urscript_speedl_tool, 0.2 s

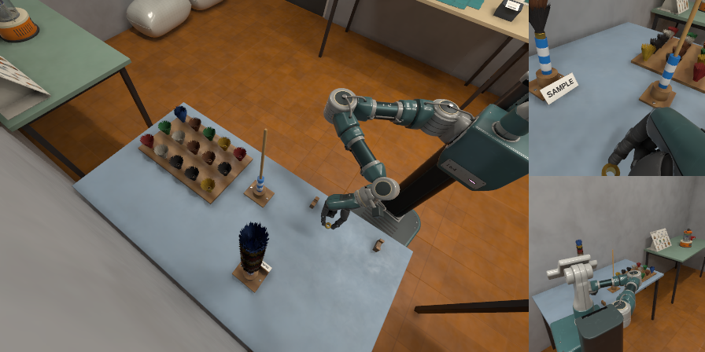R 272 811 279, -17 89 -43, -93 0 37, 8, tips 15 28 124, 16 59 126, 7 44 67, -10 41 60, -21 40 54. Base. Camera 898, 6 87 49, 100 -6 0

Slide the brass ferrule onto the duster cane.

speedl(in_tool([0.025, 0.159, -0.184, 0.00, 0.00, 0.00]), a=5)
rq_move(254)
set_thumb([0.000, 0.000, 0.000])
set_index([0.000, 0.000, 0.000])
set_middle([0.000, 0.000, 0.000])
set_ring([0.000, 0.000, 0.000])
set_little([0.000, 0.000, 0.000])
set_base([0.000, 0.000, 0.00])
